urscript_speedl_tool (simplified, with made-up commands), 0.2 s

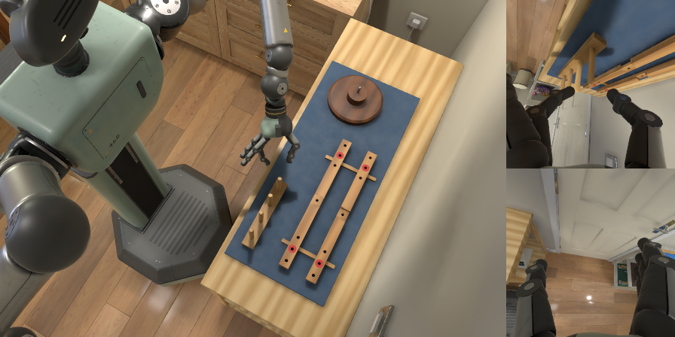R -271 962 -123, 58 66 -47, -33 -34 -88, 126, tips 0 -75 145, 23 74 147, 0 74 147, -23 74 147. L 59 1254 511, 6 79 -61, 100 0 10, 47, tips 0 33 145, 23 -103 129, 0 -31 147, -23 -103 129. Base. Camera 1417, -1 93 36, 100 1 0

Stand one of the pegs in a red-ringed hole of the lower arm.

right: speedl(in_tool([0.000, 0.000, 0.000, 0.00, 0.00, 0.00]), a=5)
right: rq_move(0)
right: set_thumb([0.000, 0.000, 0.000])
right: set_index([0.000, 0.000, 0.000])
right: set_middle([0.000, 0.000, 0.000])
right: set_ring([0.000, 0.000, 0.000])
left: speedl(in_tool([0.014, 0.003, 0.133, 0.01, -0.04, -0.01]), a=5)
left: rq_move(178)
left: set_thumb([0.000, -0.007, 0.000])
left: set_index([0.000, 0.000, 0.000])
left: set_middle([0.000, 0.008, 0.000])
left: set_ring([0.000, 0.000, 0.000])
set_base([0.000, 0.000, 0.00])
